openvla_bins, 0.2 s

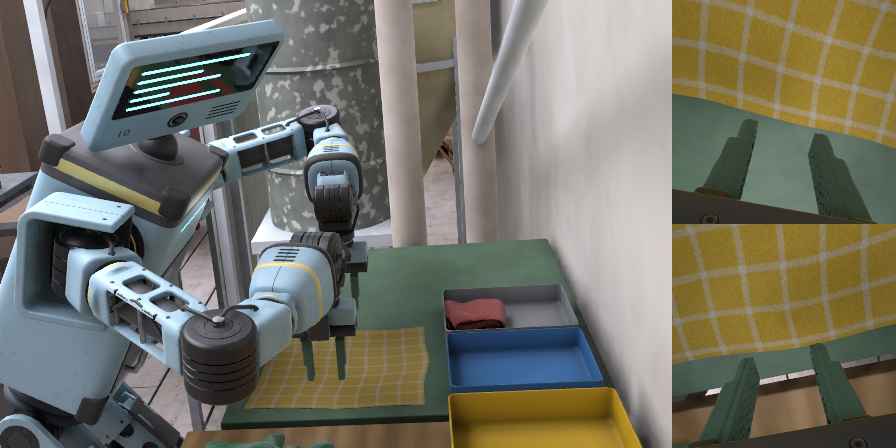R -16 244 1419, 8 95 31, 99 -5 -11, 40. L 13 157 1686, 9 95 31, -99 5 11, 40. Base. Camera 720, -9 -95 -30

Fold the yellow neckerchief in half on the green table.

129 142 140 128 127 128 93 126 146 129 128 127 128 93 128 128 128
